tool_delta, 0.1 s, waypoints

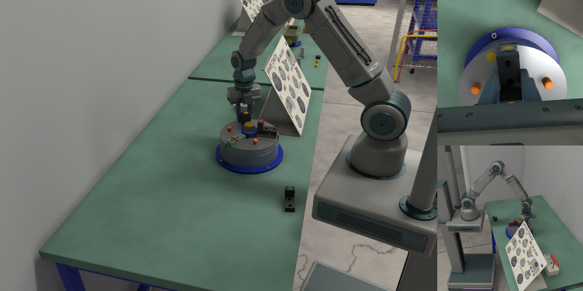R 66 717 1273, 0 100 0, 97 0 24, 30. Base. Camera 1679, -2 55 84, 100 4 0

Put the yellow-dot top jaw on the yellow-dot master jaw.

R499500501500500500470 B500500500
